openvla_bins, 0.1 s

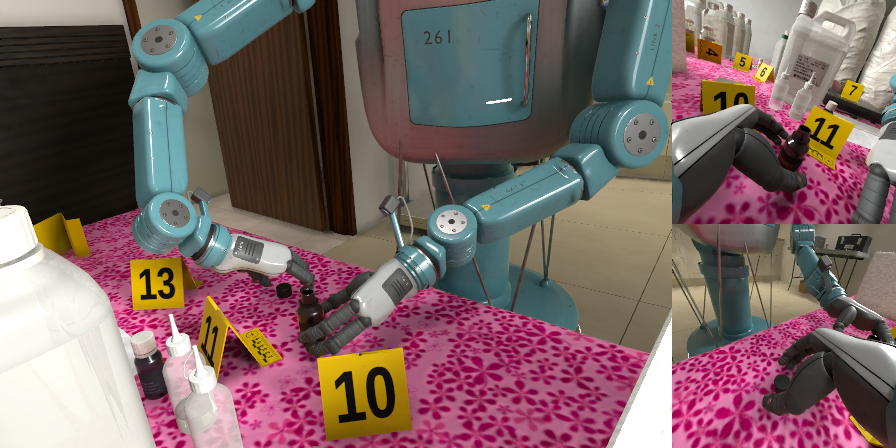R -86 96 731, 22 56 80, 97 0 -26, 52, tips 15 14 124, 21 79 125, 4 83 126. L -24 134 595, -80 47 39, 23 -37 90, 58, tips 15 -10 124, 21 -83 125, 4 -83 125. Camera 363, -9 -93 -35

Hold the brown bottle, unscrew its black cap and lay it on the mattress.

126 120 122 121 128 129 134 128 128 128 128 128 128 128 128 128 137 122 123 128 128 128 155 128 128 128 128 128 128 128 128 128
